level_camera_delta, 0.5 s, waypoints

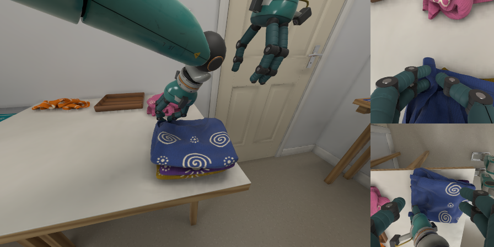R 146 47 336, -19 98 5, 21 9 -97, 79, tips 0 -48 146, 12 47 147, -12 47 147. L -62 200 389, -46 81 37, 89 37 28, 7, tips 0 14 146, 12 -10 147, -12 -11 147. Base. Head -12 30. Camera 1069, 0 50 87, 100 0 0

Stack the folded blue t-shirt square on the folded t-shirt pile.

R500500501500500500501t500500500i500500500m500500500 L500498500500500500507t500503500i500495500m500496500 B500500500
